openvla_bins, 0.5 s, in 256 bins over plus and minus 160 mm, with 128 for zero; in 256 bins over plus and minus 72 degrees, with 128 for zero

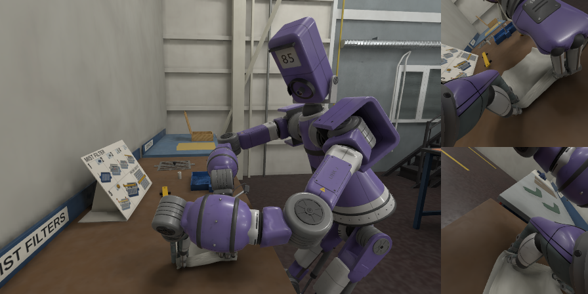R 31 317 659, 0 98 19, 10 19 -98, 0, tips 14 32 124, 21 46 124, 4 48 126, -13 48 122. L -106 322 634, 0 98 20, 10 20 -98, 2, tips 15 -35 126, 21 -51 126, 4 -54 125, -12 -47 121. Base. Camera 465, 0 -98 -19

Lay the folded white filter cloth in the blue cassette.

129 106 124 128 128 128 0 128 128 128 128 128 128 128 128 128 128 128 128 128 106 124 128 128 128 0 128 128 128 128 128 128 128 128 128 128 128 128 128 128 128
